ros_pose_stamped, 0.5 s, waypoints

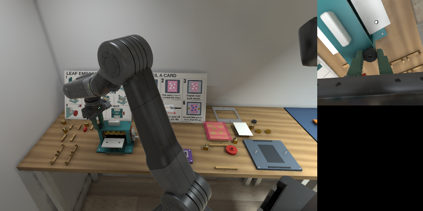R 580 44 140, 0 0 -100, -40 92 0, 26. Base. Camera -102 252 693, 63 -54 -56, -65 -76 0
pose: {position: {x: 0.5803, y: 0.0438, z: 0.1400}, orientation: {x: 0.205, y: -0.979, z: -0.001, w: 0.000}}
gripper: {position: 0.0265}
base: {forward: 0.0000, left: 0.0000, turn_left: 0.000}

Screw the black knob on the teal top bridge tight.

pose: {position: {x: 0.5805, y: 0.0438, z: 0.1392}, orientation: {x: 0.214, y: -0.977, z: -0.001, w: 0.001}}
gripper: {position: 0.0415}
base: {forward: -0.0001, left: 0.0001, turn_left: 0.000}
